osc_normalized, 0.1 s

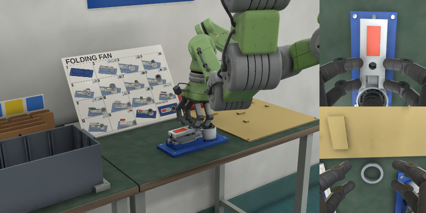R 534 -225 872, 0 0 -100, -98 21 0, 62, tips 19 -39 146, 18 38 146, -18 38 147, -18 -38 146. L 455 -46 844, 4 17 -98, 98 -21 0, 26, tips 18 21 130, 18 -21 130, -18 -24 132, -18 24 131. Base. Camera -369 913 1327, 68 -67 -31, -71 -70 -3

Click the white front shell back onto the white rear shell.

[0.000, 0.000, 0.000, 0.000, 0.000, 0.000, 0.01, 0.000, 0.000, 0.000, 0.000, 0.000, 0.000, 0.000, 0.000, 0.000, 0.000, 0.000, 0.000, -0.003, -0.003, -0.006, 0.048, 0.088, 0.000, 0.58, 0.000, 0.000, 0.000, 0.000, 0.000, 0.000, 0.000, 0.006, -0.006, 0.000, 0.000, 0.000, 0.000, 0.000, 0.000]
